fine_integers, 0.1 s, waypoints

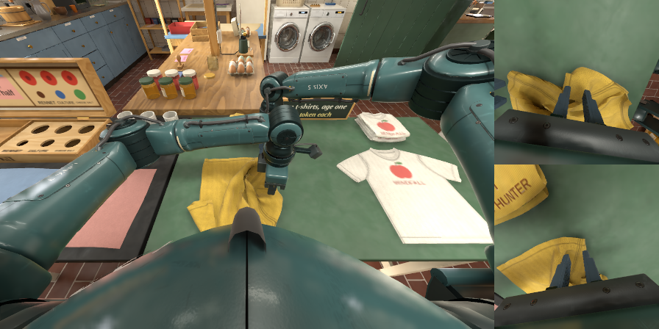R 497 -66 66, -12 3 -99, -16 -99 -1, 24. L 362 -71 63, 0 0 -100, -99 14 0, 24. Base. Head 0 50. Camera 106 0 463, 64 0 -77, 0 -100 0
49707,-6558,6560,-31096,2482,1884,2380,36220,-7075,6258,20549,-23744,-43,2374,0,0,0,-9,8721

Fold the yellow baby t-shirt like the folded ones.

49298,-7263,3536,-30592,5134,2150,2469,37067,-7412,3011,20702,-23740,-56,2374,42,27,-1,55,8643
